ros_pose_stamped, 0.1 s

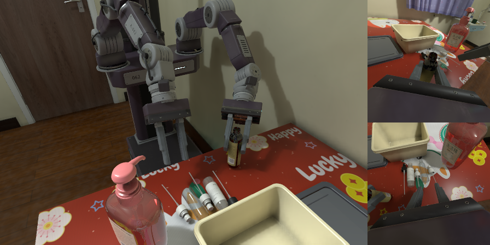R 673 -145 761, 56 -10 -82, -2 -99 11, 37. L 699 18 750, 66 -62 -42, -68 -73 0, 34. Camera 1075 -279 1147, -77 31 -55, 41 91 -6
right_pose: {position: {x: 0.6731, y: -0.1450, z: 0.7611}, orientation: {x: 0.954, y: 0.008, z: 0.295, w: 0.053}}
right_gripper: {position: 0.0375}
left_pose: {position: {x: 0.6994, y: 0.0176, z: 0.7503}, orientation: {x: 0.784, y: -0.311, z: 0.499, w: 0.197}}
left_gripper: {position: 0.0344}

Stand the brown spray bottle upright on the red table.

right_pose: {position: {x: 0.7058, y: -0.1427, z: 0.7577}, orientation: {x: 0.949, y: 0.015, z: 0.314, w: 0.005}}
left_pose: {position: {x: 0.6996, y: 0.0173, z: 0.7503}, orientation: {x: 0.784, y: -0.311, z: 0.499, w: 0.198}}
left_gripper: {position: 0.0295}
